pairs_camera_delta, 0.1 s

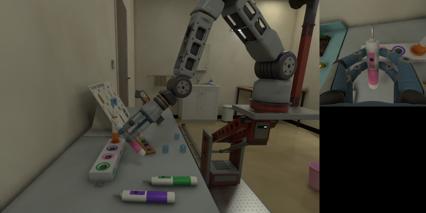R -117 95 591, -74 66 -10, -15 -2 99, 23, tips 18 -19 146, 18 20 146, -18 20 146, -18 -19 146. Camera 347, 2 -98 -21

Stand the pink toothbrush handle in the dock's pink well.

position x=-18 y=-13 z=+2 rotation rx=-0.3 ry=-2.1 rz=+9.7 grip=-15 thumb thumb_x=+0 thumb_y=+13 thumb_z=-5 index index_x=+0 index_y=-19 index_z=-7 middle middle_x=+0 middle_y=-19 middle_z=-7 ring ring_x=+0 ring_y=+18 ring_z=-7
